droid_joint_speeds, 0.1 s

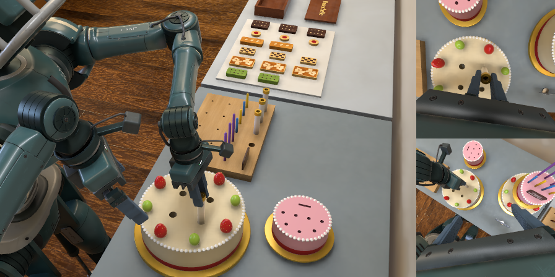R joints 125 73 -78 130 -64 96 -147, 327 -236 1250, 36 21 -91, 51 -86 0, 110. L joints 99 11 -99 100 -94 77 -108, 428 -44 1031, 21 -7 -98, -31 -95 0, 21. Torso joints 455. Base. Camera 504 -745 1822, -6 75 -66, 100 9 0

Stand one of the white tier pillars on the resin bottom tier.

[0.00, 0.00, 0.00, 0.00, 0.00, 0.00, 0.00, 0.00, -0.04, -0.01, -0.03, 0.00, -0.04, -0.03, 0.02, 0.86, 0.000, 0.000, 0.000, 0.00]
